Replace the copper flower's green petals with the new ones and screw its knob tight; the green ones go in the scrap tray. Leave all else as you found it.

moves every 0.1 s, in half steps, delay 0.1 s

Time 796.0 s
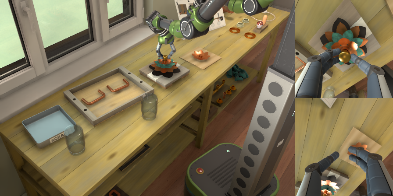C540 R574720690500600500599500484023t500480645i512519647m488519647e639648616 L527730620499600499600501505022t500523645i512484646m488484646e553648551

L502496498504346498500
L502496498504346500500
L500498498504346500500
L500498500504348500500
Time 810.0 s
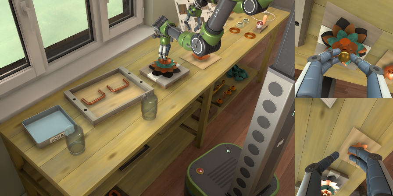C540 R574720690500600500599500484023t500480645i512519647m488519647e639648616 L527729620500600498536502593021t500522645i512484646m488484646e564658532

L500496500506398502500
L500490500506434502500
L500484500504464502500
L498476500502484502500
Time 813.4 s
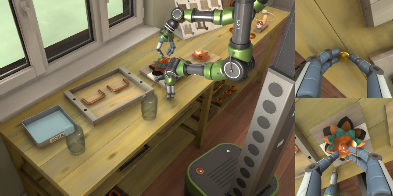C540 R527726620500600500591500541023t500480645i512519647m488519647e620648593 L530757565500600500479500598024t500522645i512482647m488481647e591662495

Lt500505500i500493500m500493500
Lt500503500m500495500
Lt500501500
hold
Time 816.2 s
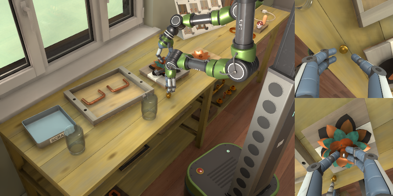C540 R527736620500600500591500541014t500482646i512512647m488514647e616645596 L530745566500600500479500598036t500527645i512474647m488474647e594661493

Rt500508497
Rm500496499
Ri500496499
Rt500505498
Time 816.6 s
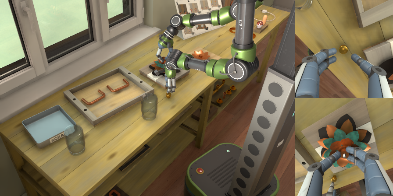C540 R527736620500600500591500541012t500485645i512514646m488515646e616645596 L530745566500600500479500598036t500527645i512474647m488474647e594661493

hold
hold
R502488500 Lt500495500i500505500m500505500
R502474500 L502496500
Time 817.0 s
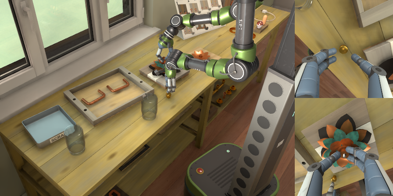C540 R527736620500600500591500541012t500485645i512513647m488514647e616645596 L530745566500600500479500598036t500527645i512474647m488474647e594661493

R502452500 L502486500500502500500t500495500i500505500m500505500
R504438502 L502470500500506500500t500498500i500502500m500502500
R512430510 L502440504500512500500t500495499i500504499m500504499
R522434524 L502414512500518500500t500499500i500502500m500501500
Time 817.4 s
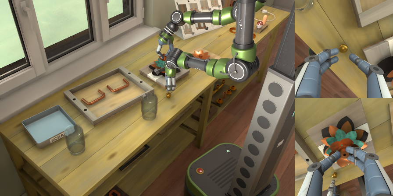C540 R527729620500600500591500541012t500485645i512513647m488514647e618647594 L530743566500600500481500598025t500522645i512479647m488479647e594661492

R539450551 L501398538500524500500t500496499i500504499m500504499
R557468577500502500500 L499400568500528500500t500501500i500500501m500499500
R571482599500504500500 L497422602500530500500i500499500m500499500
R579492611 L496450624500530500500t500502501
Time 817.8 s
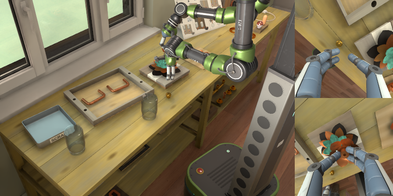C540 R533721629499600500592500540012t500485645i512513647m488514647e624650595 L530728572500600500493500600021t500519645i512481647m488481646e593661493

R584498617500504498500 L496474638500530500500
R584498619500504498500 L496486644500530500500
R584498619 L498492646502532500500
R586498617500504500500 L498496644502532500500
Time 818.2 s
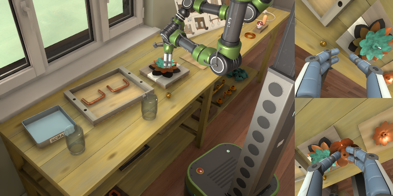C540 R545721648500600500592500538012t500485645i512513647m488514647e629650601 L529724594500600499510501599024t500521646i512480646m488481646e580663505

R586498617500504500500 L498498636502530500500
R586498617500504500500 L498502622502526500500
R586498617500504500500 L497510588502520500500
R586496617 L499518552502514500500
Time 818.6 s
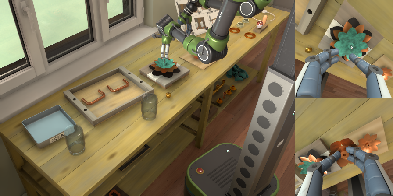C540 R558721667500600500593500536012t500485645i512513647m488514647e632649610 L528724616500600500526500597024t500521646i512480646m488481646e569661523

R581496609500504500500 L500516522
R573496599 L502510508
R557496577 L502504502
R541498553502502498500
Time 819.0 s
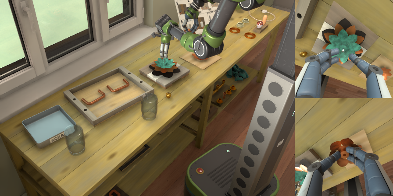C540 R570721685500600499594501534012t500485645i512513647m488514647e634644620 L527726620500600500530500595024t500521646i512480646m488481646e566660529

R524498530
hold
hold
hold
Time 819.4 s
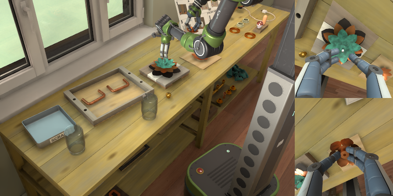C540 R574721690500600500594500534012t500485645i512513647m488514647e635641625 L527727621500600501531500595024t500521646i512480646m488481646e566659529

hold
hold
hold
R498496496 L500498496
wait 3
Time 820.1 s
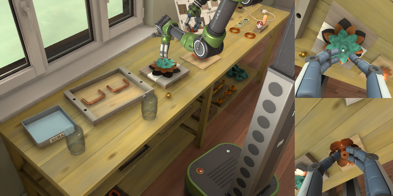C540 R574721690500600500594500534012t500485645i512513647m488514647e635640625 L527727620500600501530500595024t500521646i512480646m488481646e566660529

hold
L500508498
L498520498
L498538498
Rt500504499i500495498m500495498 L500552498
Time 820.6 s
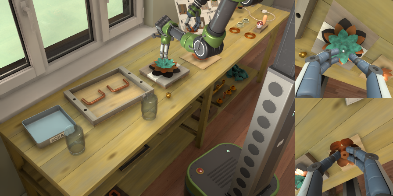C540 R574721690500600500594500534012t500485645i512513647m488514647e635640625 L527728620500600501530500595024t500521646i512480646m488481646e566659529

L500556498
L500550498
L500538500500500500500
L502528498
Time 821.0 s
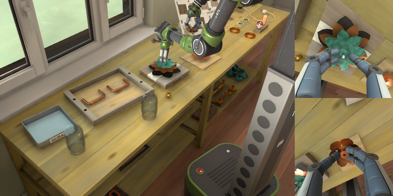C540 R574721690500600500594500534012t500484645i512513646m488514646e635640625 L527736620500600500531500595024t500521646i512480646m488481646e565659531

L502518498
hold
hold
Lt500496500i500504500m500503500
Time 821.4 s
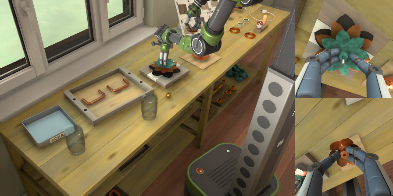C540 R574721690500600500594500534012t500484645i512513646m488514646e635641625 L527740620500600500531500595023t500521646i512480646m488481646e564658532

Lt500495500m500504500
Lt500495500i500504500
Lt500495500i500504500m500504500
Lt500500499i500504500m500504500
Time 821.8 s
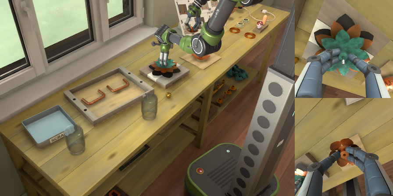C540 R574721690500600500594500534012t500484645i512513646m488514646e635640625 L527740620500600500531500595016t500517646i512484646m488484646e564658532

Lt500501500i500505500m500504500
Lt500496499i500501500m500501500
Lt500491498i500502499m500502499
Lt500489496i500503498m500503498
Lt500491497i500505498m500505498
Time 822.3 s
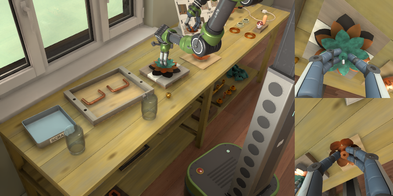C540 R574721690500600500594500534012t500484645i512513646m488514646e635640625 L527740620500600500531500595013t500515646i512486647m488485647e564658532

Lt500492497
hold
Li500505498
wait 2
L500484498
L500470498
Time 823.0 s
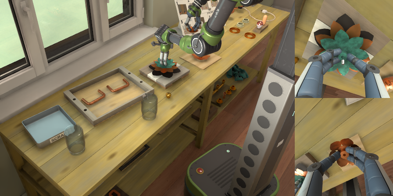C540 R574721690500600500594500534012t500484645i512513646m488514646e635641625 L527740620500600500531500595012t500514645i512486646m488485646e564658532

L500448498
L500434496
L496424492
L490424486
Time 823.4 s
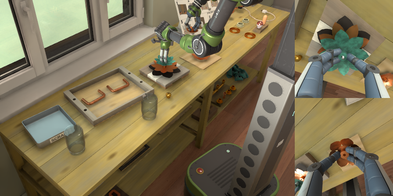C540 R574721690500600500594500534012t500484645i512513646m488514646e635641625 L527736620500600500531500595012t500514645i512486646m488485646e565659531

L470438464500494500500
L447456441500486500500
L425474415500478500500
L411486399498474500500
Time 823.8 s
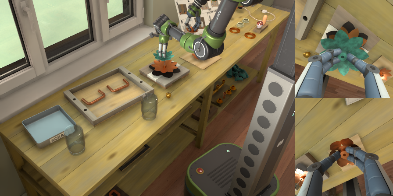C540 R574721690500600500594500534012t500484645i512513646m488514646e635641625 L523724616500600501528499596012t500514645i512486646m488485646e566660527

L403494391498470500500
L398498387498470500500
L398498387500470500500
L398498385500470500500
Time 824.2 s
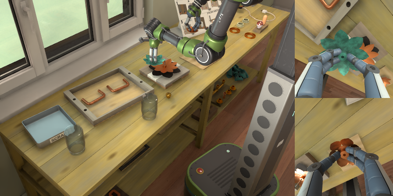C540 R574721690500600500594500534012t500484645i512513646m488514646e635640625 L508723600500600500513500599012t500514645i512486646m488485646e566661520

L398500385500470500500
L398500385498470502500
L398498385498470502500
L398498387498470502500
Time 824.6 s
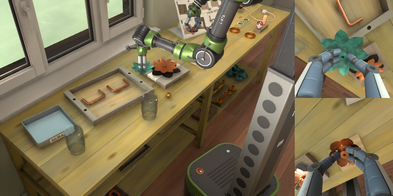C540 R574721690500600500594500534012t500484645i512513646m488514646e635640625 L492723582501600501496499600012t500514645i512486646m488485646e565662516

L398498385498470500500
L398498385500470500500
L398496385500470500500
L398498385498470502500
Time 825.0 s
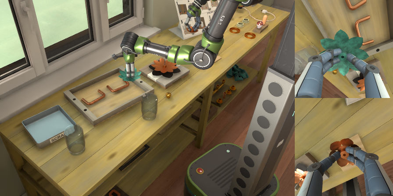C540 R574721690500600500594500534012t500484645i512513646m488514646e635640625 L476723564501600500480500598012t500514645i512486646m488485646e559661514

R502498498 L398498387498470502500
L401500389498470502500
L411516399498472500500t500494498m500506498
L425536415500474500500
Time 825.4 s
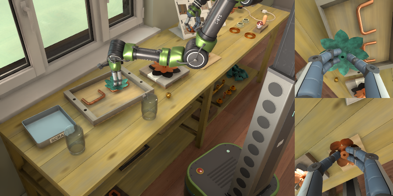C540 R574721690500600500594500534012t500484645i512513646m488514646e635640625 L460723545500600500464500593012t500514645i512486646m488485646e550659512

L451546443500478502500
L474544468500484502500
L492528486
hold
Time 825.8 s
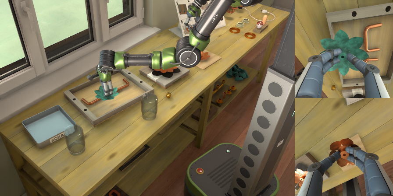C540 R574721690501600500594499534012t500484645i512513646m488514646e635640625 L450730534501600501452500588012t500514645i512486646m488485646e542656510

hold
L504500500
hold
hold
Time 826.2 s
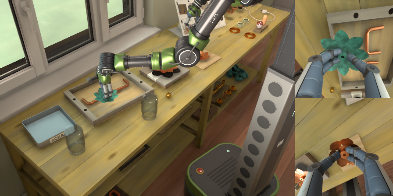C540 R574721690500600500594500534012t500484645i512513646m488514646e635640625 L449731534500600500451500587012t500514645i512486646m488485646e542655510

hold
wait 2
L504496502
hold
hold
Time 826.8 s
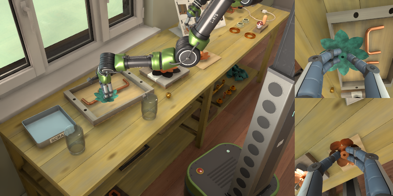C540 R574721690500600500594500534012t500484645i512513646m488514646e635640625 L449732534500600500451500587012t500514645i512486646m488485646e542655510

hold
hold
B500502499
B498508498
B496516495
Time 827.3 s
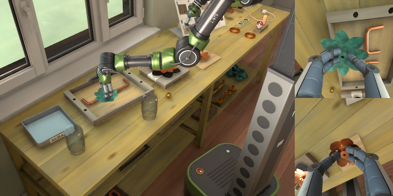C540 R574721690500600500594500534012t500484645i512513646m488514646e635640625 L449731534500600500451500587012t500514645i512486646m488485646e542656510

B495525493
B494533490
B492541488
B490547486
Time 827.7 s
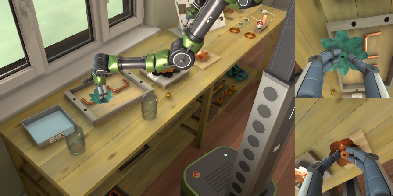C540 R570721683500600500595500531012t500484645i512513646m488514646e630641617 L442731530500600500453500588012t500514645i512486646m488485646e535656504

B489552485
B489557483
B489560482
L500498498 B488562481
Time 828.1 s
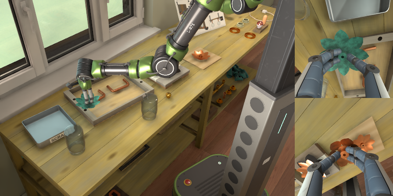C540 R562721667500600500596500527012t500484645i512513646m488514646e619640601 L426731521500600500457500590012t500514645i512486646m488485646e519656492

B487563481
B487563481
B488562482
B489559483
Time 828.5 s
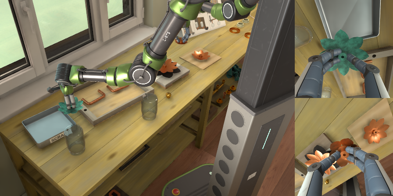C540 R552721652500600500598500522012t500484645i512513646m488514646e605640581 L410731513500600500462500593012t500514645i512486646m488485646e498656478

B489555484
B490550485
B491545486
B493538488
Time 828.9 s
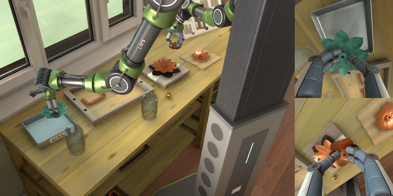C540 R541721636501600500599499516012t500484645i512513646m488514646e591640564 L391732505500600500467500594012t500514645i512486646m488485646e480656466

B494530491
Lm500507497 B495522494
B497514496
hold
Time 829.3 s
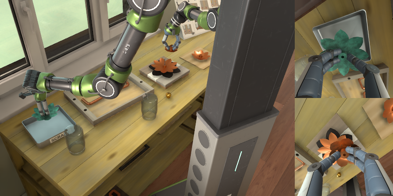C540 R535721629501600500599499514012t500484645i512513646m488514646e583640555 L382732502500600500470500595012t500514645i512486646m488485646e469656460

hold
hold
hold
hold
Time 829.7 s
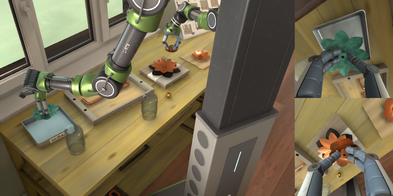C540 R536721630500600500599500513012t500484645i512513646m488514646e582640554 L382731503500600500470500595012t500514645i512486646m488486646e468656460

hold
L500510500500494500500
L504524504500488500500
L506548508500476500500
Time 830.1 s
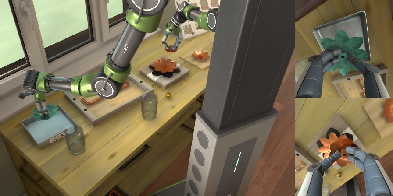C540 R535721629501600500599499514012t500484645i512513646m488514646e582640554 L382732502500600500469500595012t500514645i512486646m488486646e467656460

L506568508500466500500
R504498500 L504586506500458500500
L502592502500454502500
L502586500500458502500
